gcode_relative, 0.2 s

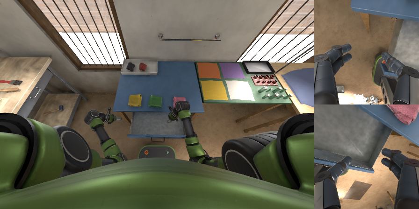R 388 -150 859, 14 -21 -97, 47 -85 25, 64, tips 0 -42 145, 12 40 146, -12 40 146. L 383 363 852, 25 10 -96, 6 -99 -9, 65, tips 0 42 145, 12 -40 146, -12 -40 146. Base. Head 0 63. Camera 95 1 1705, 45 0 -89, 0 -100 0

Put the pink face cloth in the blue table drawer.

T1 G91 G1 X28.0 Y-11.2 Z0.3 A2.1 B1.8 C-5.2 S67.7
T1 M100 (index) 0.0 1.4 0.0
T1 M100 (middle) 0.0 1.4 0.0
T2 G91 G1 X0.3 Y0.0 Z-0.1 A0.0 B0.0 C0.0 S65.0
